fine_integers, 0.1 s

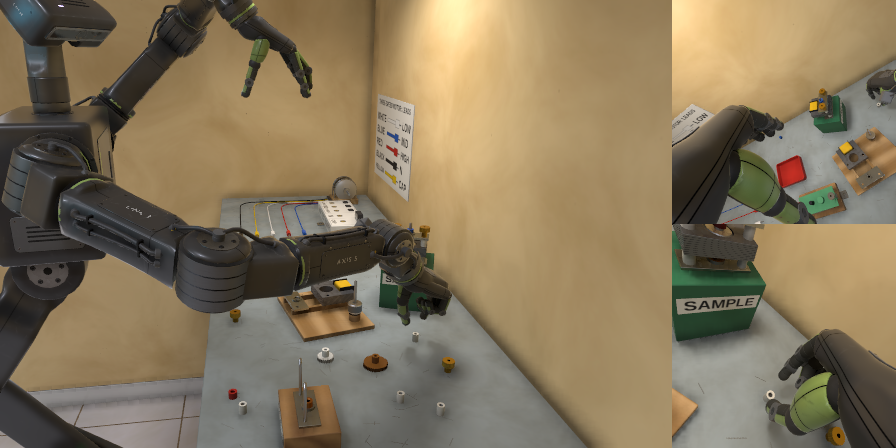R 644 -266 55, -1 20 -98, 98 21 4, 13, tips 15 27 124, 15 67 125, 7 43 74, -10 40 66, -22 39 60. L 426 -45 454, 0 0 -100, -100 0 0, 96, tips 15 12 123, 21 -106 124, 4 -106 125, -13 -107 122, -28 -104 102. Base. Camera 234 -1060 530, 28 91 -32, 96 -29 2
64383,-26630,5526,-18798,-23415,-2278,1347,1538,2668,12403,1532,6715,12495,660,4313,7397,-1035,3991,6626,-2178,3889,5993,42556,-4527,45379,22222,-22194,-32,9600,1506,1198,12309,2109,-10566,12423,399,-10620,12530,-1253,-10688,12155,-2813,-10438,10221,0,0,0

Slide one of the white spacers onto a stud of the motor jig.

64421,-26701,4406,-18830,-23408,-2397,1338,1542,2607,12409,1525,6691,12491,653,4383,7316,-1046,4054,6544,-2151,3891,5998,42424,-4630,45419,22216,-22196,-15,9600,1506,1198,12309,2109,-10566,12423,399,-10620,12530,-1253,-10688,12155,-2813,-10438,10221,-4,15,2
